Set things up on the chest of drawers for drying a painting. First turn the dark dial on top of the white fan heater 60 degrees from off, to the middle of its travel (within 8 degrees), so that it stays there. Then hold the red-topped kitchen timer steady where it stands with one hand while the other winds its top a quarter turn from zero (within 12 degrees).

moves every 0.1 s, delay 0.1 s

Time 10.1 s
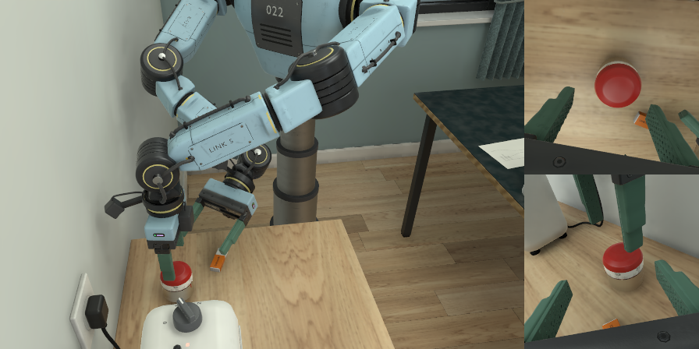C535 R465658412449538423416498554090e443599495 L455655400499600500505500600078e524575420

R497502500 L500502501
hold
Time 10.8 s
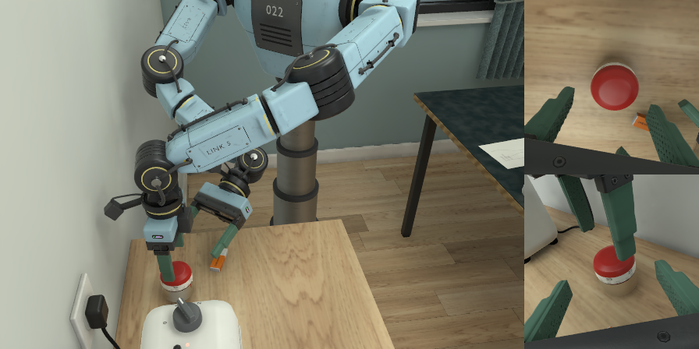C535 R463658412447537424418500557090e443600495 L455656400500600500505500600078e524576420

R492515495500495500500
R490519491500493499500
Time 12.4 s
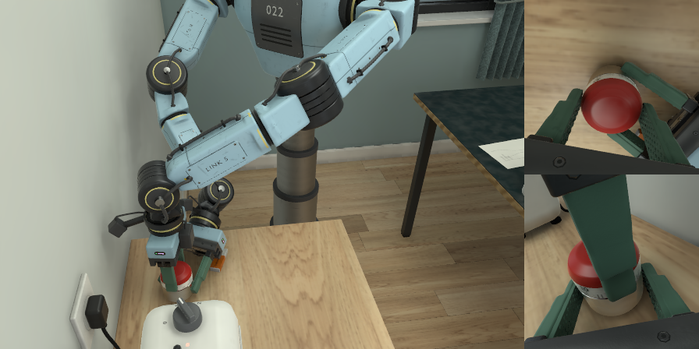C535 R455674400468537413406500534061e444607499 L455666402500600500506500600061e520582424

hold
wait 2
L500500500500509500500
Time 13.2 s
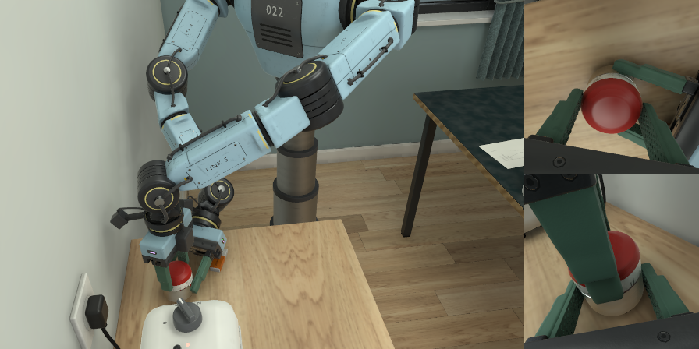C535 R455674400468537413406500534061e444607499 L455666402500600500539500592061e520583424

L500500499500541500500
L500500500501541500500e500499500
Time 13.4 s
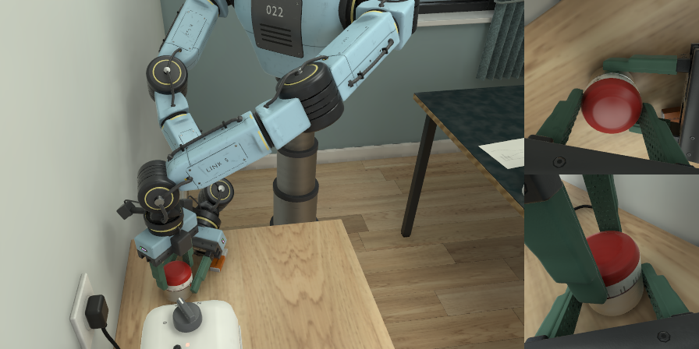C535 R455674400468538413406500534061e444607498 L455666402500600499571500570061e520584424

L500500500501541500500
L500501500501541500500
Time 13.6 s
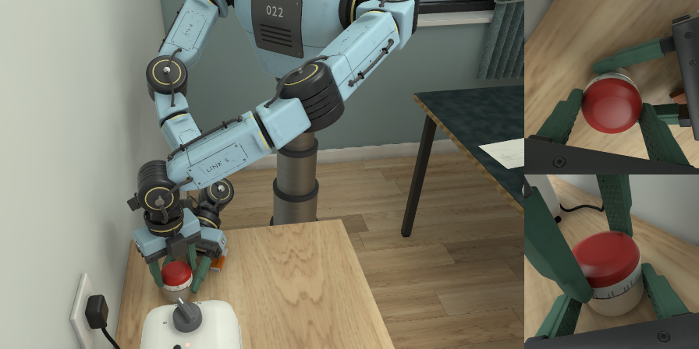C535 R455674400468538413406500534061e444607498 L455666402500600500586500552061e520583424

L501501500501539500500
L501501500500532500500
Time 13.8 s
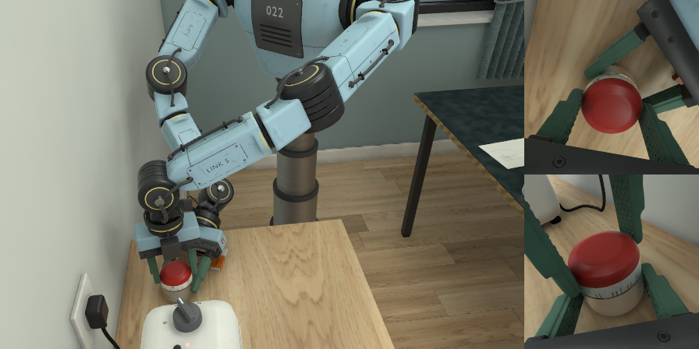C535 R455674400468538413406500534061e444607498 L455666402500600500599500516061e521584424

L500501500500523500500e498498501
L500500500501513499500
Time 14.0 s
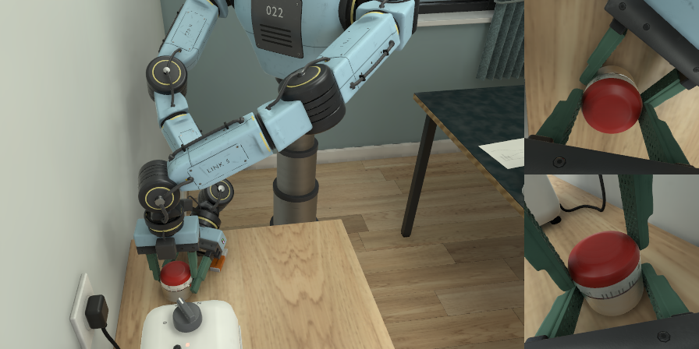C535 R455674400468537413406500534061e444607498 L455666402500600499600500498061e521583424

hold
R500500501500500500500 L500501500500500500500
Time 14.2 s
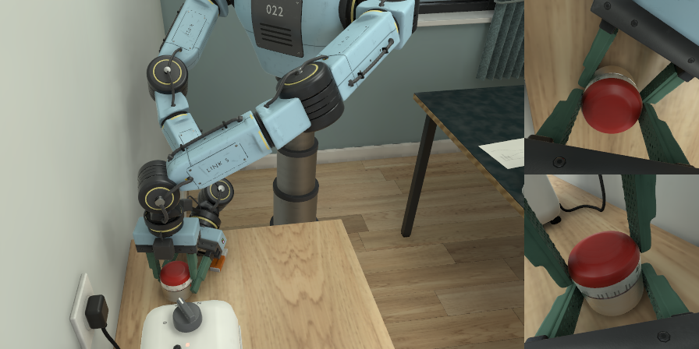C535 R455674400468538413406500534061e444607498 L455666402500600500600500494061e520583424

hold
hold
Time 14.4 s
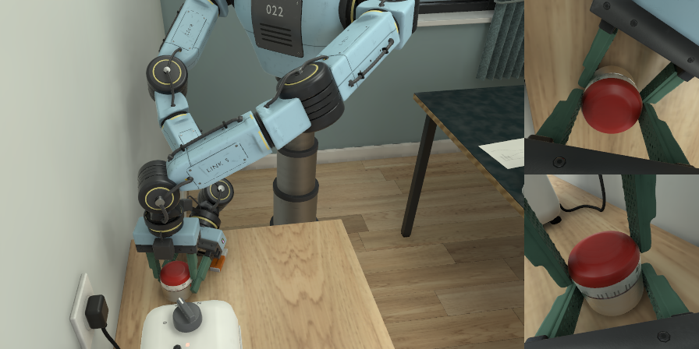C535 R455674400468538413406500534061e444607499 L455666402500600500600500494061e520583424

R500500500500500500521 L500500500500500500513
hold
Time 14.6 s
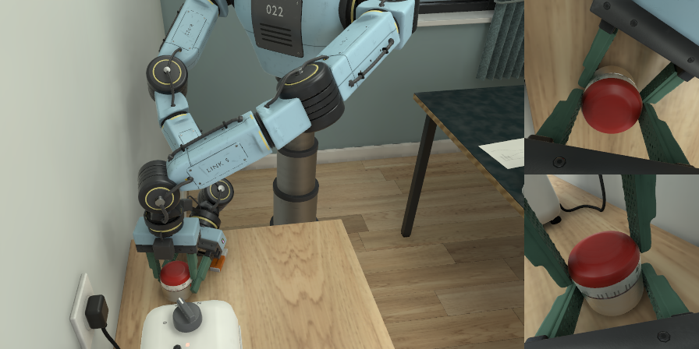C535 R454674400468538413406500534068e444607499 L455666402500600500600500494063e521583424

hold
L500500500
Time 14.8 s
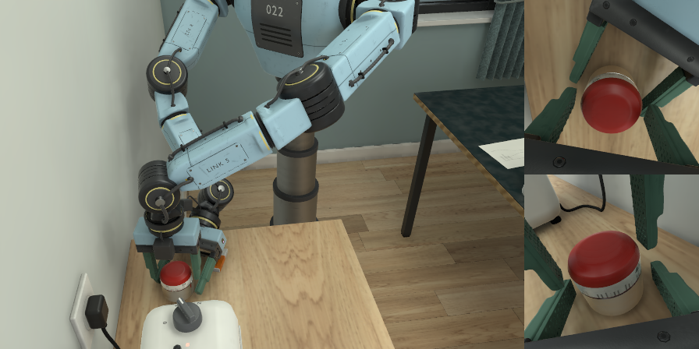C535 R455674400468538413406500534082e444607499 L455666401500600500600500494074e521583424

hold
L500495500
R500499501 L500489500
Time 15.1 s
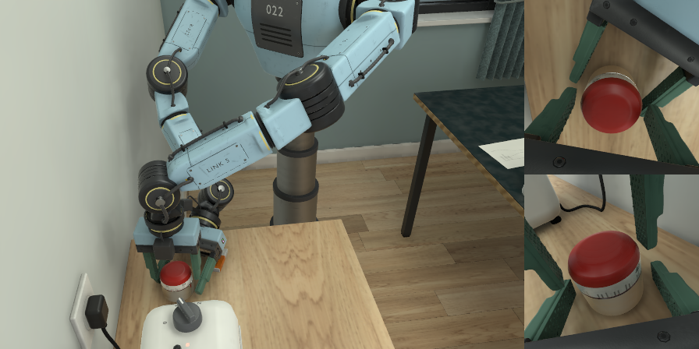C535 R455674400468538413406500534082e444607499 L455666402500600500600500494074e521583424

R501497503500501500503 L500477500
R503494507500502500500 L500467500
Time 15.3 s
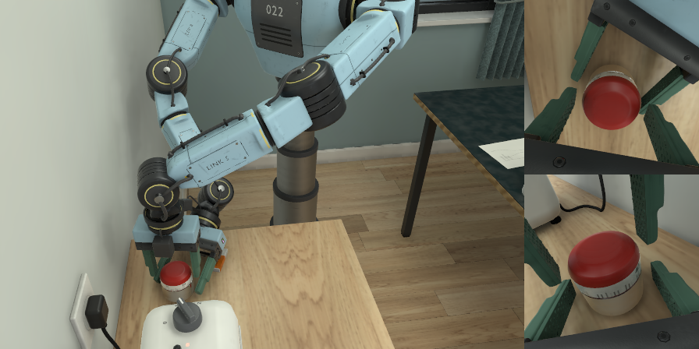C535 R455674400468538413406500534082e444607499 L455664402500600500600500494074e521582423

R506489513500503500500 L500459499
R507485518500504500500 L500458500
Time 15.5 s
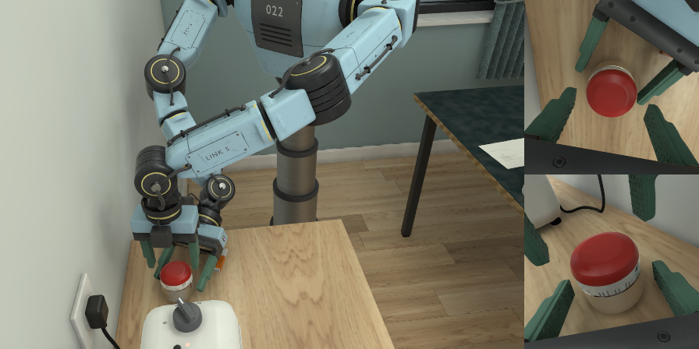C535 R456672402467538414407500536085e441605499 L455655401500600500600500494074e524575420

R510481519500507500500 L499466501e503479495
R513479519500510500500 L500478500e500483498
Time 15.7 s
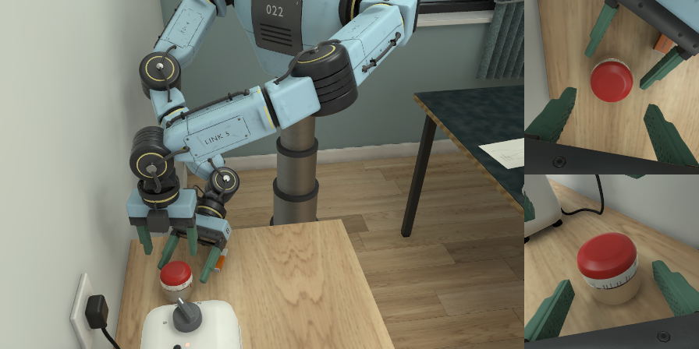C535 R457669407463538415408500540085e438604500 L455646402500600499600500494074e525570418

R516478518500512500500 L501489500e500491499
R516478516500513500500 Le501499499
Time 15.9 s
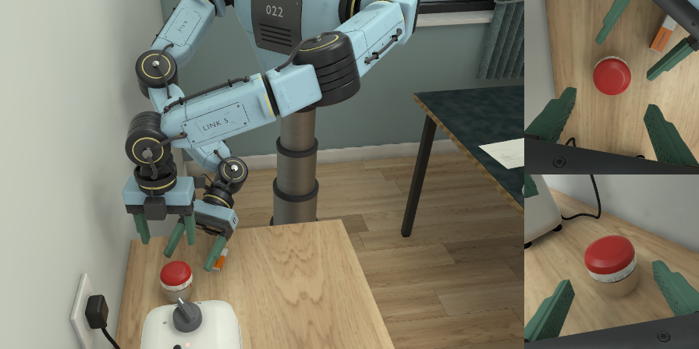C535 R460665410458538417411500545085e438603499 L455642402500600500600500494074e525568418

R513484513500511500500
R508489508500507501500
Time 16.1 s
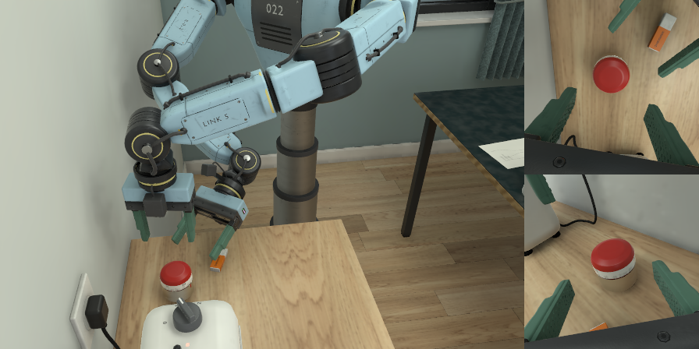C535 R464659414449538423417501555085e441604498 L455642402500600500600500494074e526568418

R504495504500504501500
R501499501
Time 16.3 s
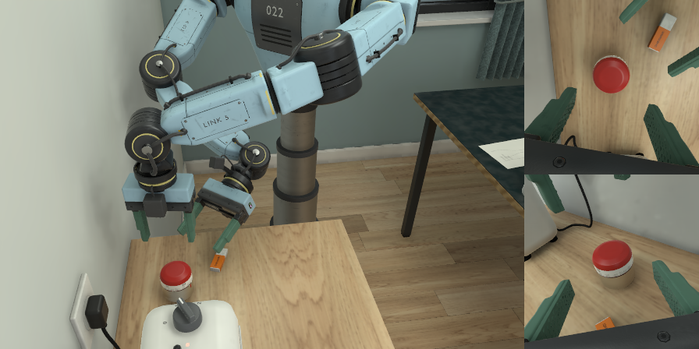C535 R465658415446538425419500558085e442604497 L455641402500600500600500494074e526568418

hold
hold
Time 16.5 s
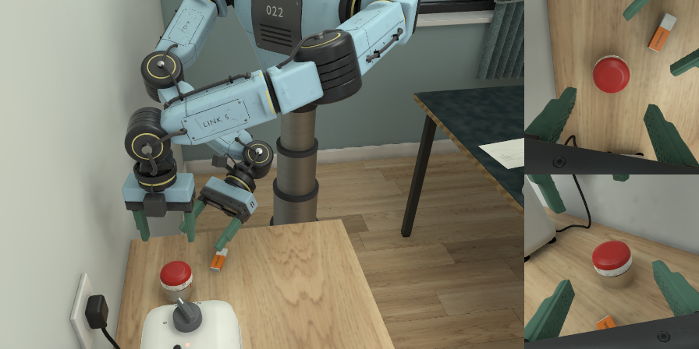C535 R465657416445538425419500559085e442604497 L455641402500600500600500494074e526568418

hold
hold
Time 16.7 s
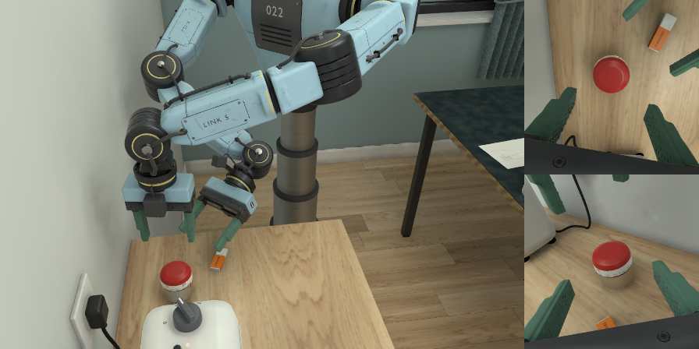C535 R465657416445537425419500559085e442604497 L455642402500600500600500494074e526568418

hold
hold
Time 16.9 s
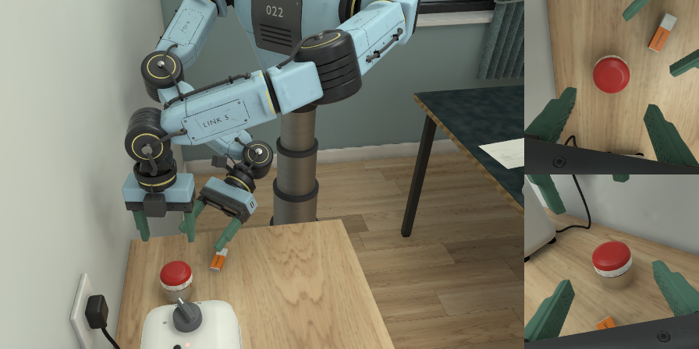C535 R465657416445537425419500559085e442604497 L455641402500600500600500494074e526568418

hold
hold
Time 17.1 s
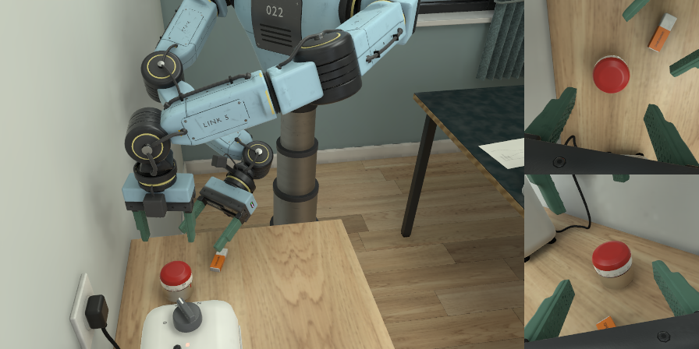C535 R465657416445537425419500559085e442604497 L455642402500600500600500494074e526568418

hold
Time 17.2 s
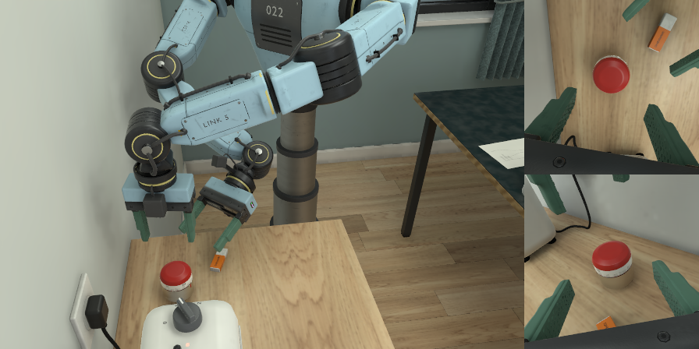C535 R465657416445537425419500559085e442604497 L455642402500600500600500494074e526568418

hold
hold
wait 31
done
